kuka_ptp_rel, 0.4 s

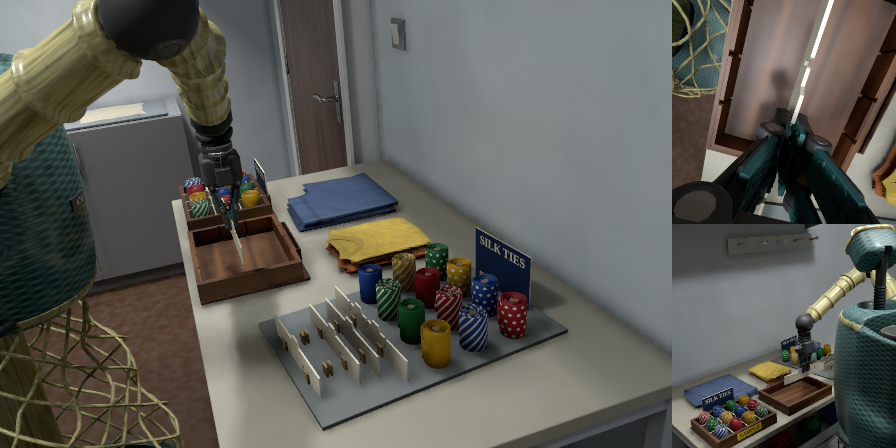R joints 120 18 64 128 104 60 -6, 476 79 145, 0 2 -100, 96 28 0, 2. Torso joints 636. Base. Camera 721 -1089 630, -1 91 -41, 100 -3 -9

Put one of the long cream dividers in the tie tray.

PTP_REL {A1 -1.41, A2 -6.16, A3 0.71, A4 -1.28, A5 -1.33, A6 -2.14, A7 6.43}
GRIP(0.0)
